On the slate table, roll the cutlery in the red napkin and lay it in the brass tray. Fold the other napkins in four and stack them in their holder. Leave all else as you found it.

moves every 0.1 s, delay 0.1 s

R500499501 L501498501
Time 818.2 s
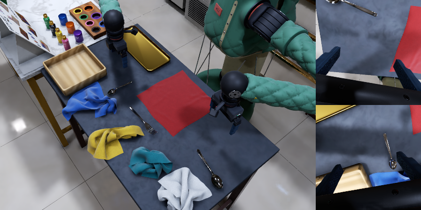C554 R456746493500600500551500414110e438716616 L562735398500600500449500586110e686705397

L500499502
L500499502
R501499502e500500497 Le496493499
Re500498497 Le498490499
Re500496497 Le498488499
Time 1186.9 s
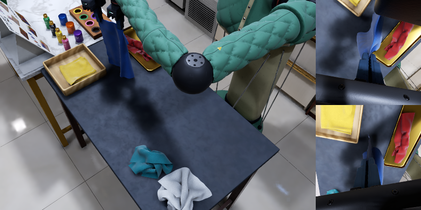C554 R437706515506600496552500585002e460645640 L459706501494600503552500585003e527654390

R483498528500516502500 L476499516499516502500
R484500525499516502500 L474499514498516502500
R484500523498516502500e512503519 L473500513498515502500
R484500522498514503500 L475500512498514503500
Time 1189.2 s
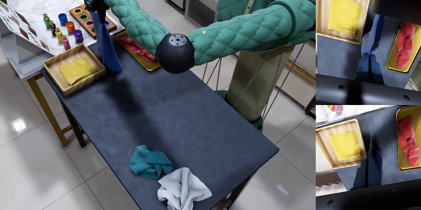C554 R424707532499600491579507560002e470648655 L440707511490599501579507561002e518652406

R497501496499500501500 L497501496
R492504493 L492504493499500501500
R488506490499500502500 L488506490499500502500
R484508487499500502500 L484508487499500502500
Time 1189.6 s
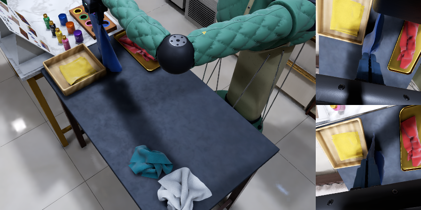C554 R419710529497599489579509560002e468648652 L436709507489599500579509561002e518653406

R482509486498500502500 L483510485499500502500
R482510485498500502500 L481511485498500503500
R482510486498501503500e487500480 L482511486498500503500
R483511485 L482511485498500502500
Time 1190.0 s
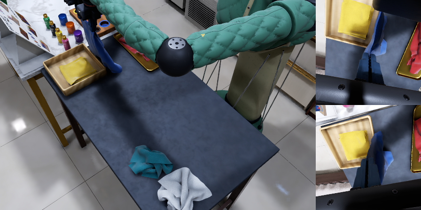C554 R412714523495599487579512560002e464649647 L428714502486599498579513560002e518656406

R483511485498500503500 L483511485499500502500
R483512485 L483512485499500502500
R482512485498500503500 L483512485498500503500e495507509
R482512485 L483512485498500503500
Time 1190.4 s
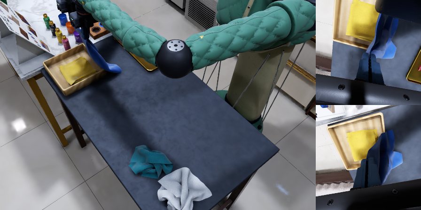C554 R404720517492599485579516559002e460650640 L420720496483599496578516560002e517658407

R483512485498500502500e488504479 L482511485498500503500
R483510485498500503500 L483511485
R483510485498500503500 L483511485499500502500
R483511485498500503500 L483512485498500503500
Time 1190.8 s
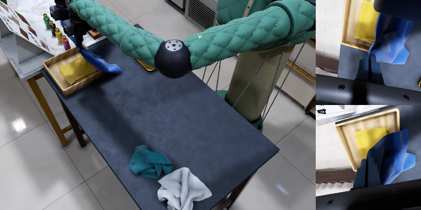C554 R396726511489598482578519559002e456651634 L412726490481598494578519560002e517660408

R482510485498501503500 L482509485498500503500
R481509484498501503500 L481509484498500503500
R481508484498500503500 L481508484498500503500
R481507483498500503500 L481507484498500503500
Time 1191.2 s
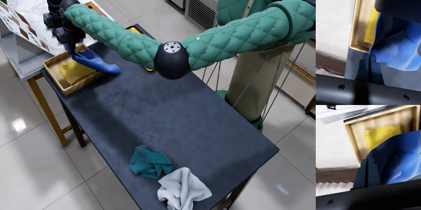C554 R387731504486597480578524558002e453654627 L403730483477597491577524559002e516663410

R480505484498500503500 L481505484498499504500e492507516
R480504483498500503500e490506474 L481504483498500504500e492506516
R481504484498500504500e489504475 L481503484497500504500e492507517
R483503485498500504500 L483503485498500503500e493509517
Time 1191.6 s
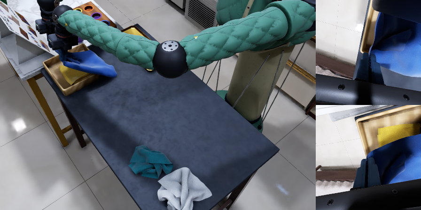C554 R378733497482596477577528557002e450655619 L394733476473595488576529559002e515663412

R485501487498500503500 L485502487498500503500
R490500491498500502500 L490500490
R495499494 L494499495499500502500
R498497498
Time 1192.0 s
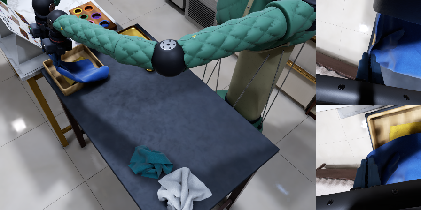C554 R373735493479595475576532557002e448656615 L389734472470594486575532558002e514664414

hold
L502498499
hold
hold
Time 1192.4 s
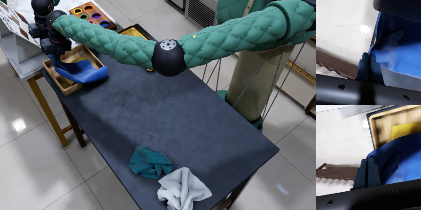C554 R372734493479594475576532557002e448655615 L389734472470594486575533558002e514664414

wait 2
R503495500 L503494501
R504490501 L504490502
R507483503501500499500 L507483503501500499500
R509477504 L509477504501500498500
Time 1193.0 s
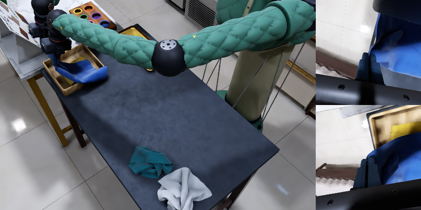C554 R373732494479595475576532557002e448654616 L389732473470594486575533558002e514663413

R512471505502500498500 L511471505501500498500
R513468507502500498500 L513468507502500498500e497489505
R513467507502500498500e500492499 L514467506502500497500
R515468507502500497500e500491499 L514467507502500497500
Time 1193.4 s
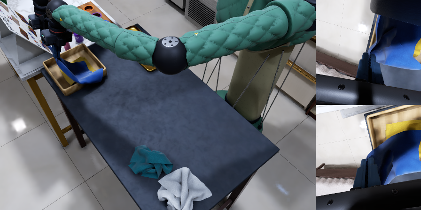C554 R377721496481596477577529557002e450650619 L394721475473595488576529559002e515656411

R515465507502500497500e500488498 L515466508503500497500
R516466508503500496500 L516466508503500497500
R517464508503500496500 L517466508502500496500
R518463509503500496500 L517463509503500496500
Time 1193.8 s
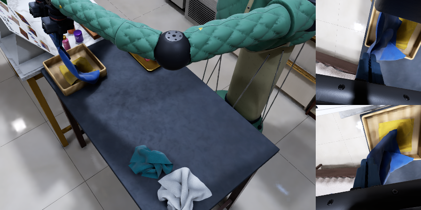C554 R383707500486597481578523558002e452644623 L399707478477597491577523560002e517649409

R520466510503500496500 L520466510503501496500
R522467510503500496500 L522467510503501496500
R525469511504500496500 L525469510503500496500e501490501
R529472510504499496500 L528472510504500495500
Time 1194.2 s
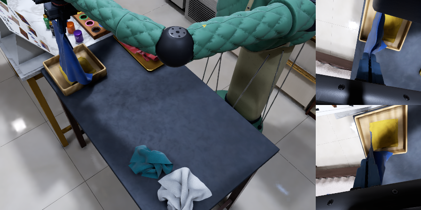C554 R391694504491598484579516559002e454640627 L407694483483598495578517560002e518644406

R533476509504499495500e502491502 L532476509504500495500
R535480507503499495500 L535480507504500495500
R534487504504497495500 L538487507503497496500
R532495499504494496500 L540495507502494497500
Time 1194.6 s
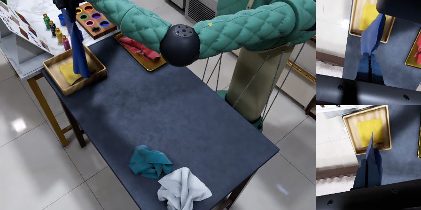C554 R406684508499599490578507562002e456636630 L423684487489599501578508562002e522641400

R528498494503489497500 L539498506502489498500
R525499492503484498500 L536499505503485498500e506502490
R522499491502482498500 L534500504502482498500e505501492
R520498491502481498500 L531499504502481498500e504503493
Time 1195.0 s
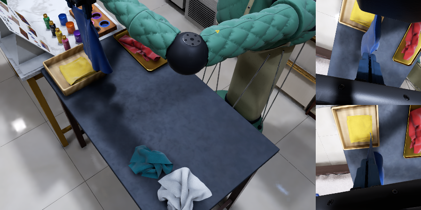C554 R415685505503600494567502574002e455636628 L436684489491600502567504574002e526641393

R519498490501481499500 L528498504502481498500
R519498489501481499500 L527499503502481498500
R519498489501482499500 L526499503501481499500
R519498489500481499500 L525499502501481499500
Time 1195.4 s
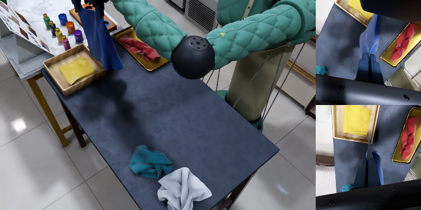C554 R423684501506600497544500590002e454635624 L447684490493600502544501590002e529640389

R520499488500481500500e495499487 L523499503501482499500
R520499488500481500500 L523499503501482499500
R521499487500482500500 L523499503501482499500e503499496
R521500486500482500500 L522500502501481499500
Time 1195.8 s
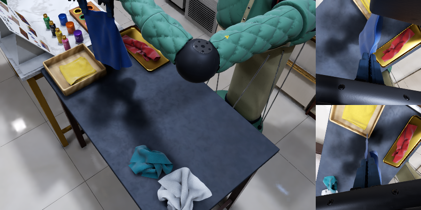C554 R430685496507600499518500598002e452634620 L457684491493600501518500598003e532639386

R521501485500481500500 L521501502501481500500
R520502485500481499500 L520502503500481500500
R519502486500482499500 L518502502500482499500
R520502485500482500500 L517502503500481499500
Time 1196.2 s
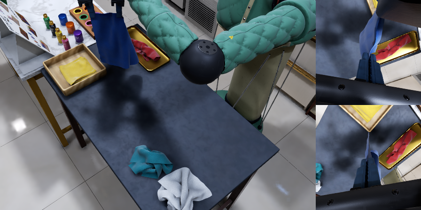C554 R438686490508600501491500600002e450635614 L465686492494600500491500600003e533638385

R520502484500481500500 L517502502500481500500
R519502484500481500500 L516502502500482500500
R517502485500484500500 L513502501500484500500e500498501
R515502487500486500500e495501482 L510502501499486500500e499498502
